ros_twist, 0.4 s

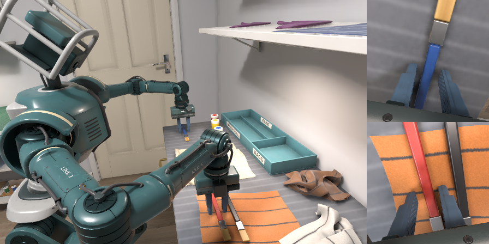R 471 -278 18, 1 1 -100, 100 -2 1, 30. L 453 271 15, 1 0 -100, -100 -1 -1, 31. Base. Camera 345 -774 498, 9 92 -39, 99 -13 -7

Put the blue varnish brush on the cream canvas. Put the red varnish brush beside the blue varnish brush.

right_twist: {linear: {x: 0.000, y: 0.000, z: 0.000}, angular: {x: 0.00, y: 0.00, z: 0.00}}
right_gripper: {position: 0.024}
left_twist: {linear: {x: 0.000, y: 0.000, z: 0.000}, angular: {x: 0.00, y: 0.00, z: 0.00}}
left_gripper: {position: 0.026}
cmd_vel: {linear: {x: 0.000, y: 0.000}, angular: {z: 0.000}}
